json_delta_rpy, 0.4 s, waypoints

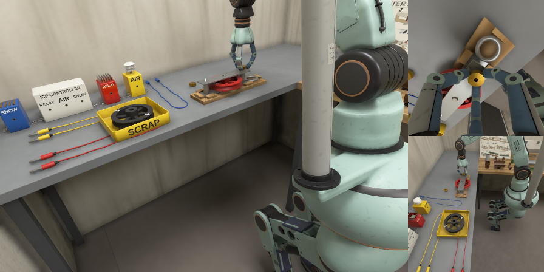R 466 18 889, -1 0 -100, -97 -25 0, 30, tips 0 -24 146, 20 11 146, -20 11 145. Base. Camera -373 559 1180, 78 -32 -53, -42 -90 -8

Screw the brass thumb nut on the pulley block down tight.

{"arm": {"position": {"x": 0.1, "y": 0.1, "z": 0.2}, "rotation": {"roll": 0.0, "pitch": 0.0, "yaw": 0.2}, "grip": 0.32, "thumb": {"thumb_x": 0.0, "thumb_y": -6.5, "thumb_z": 0.1}, "index": {"index_x": 6.5, "index_y": 4.0, "index_z": 0.0}, "middle": {"middle_x": -6.5, "middle_y": 3.6, "middle_z": 0.5}}, "base": {"forward": -0.1, "left": -0.1, "turn_left": 0.0}}
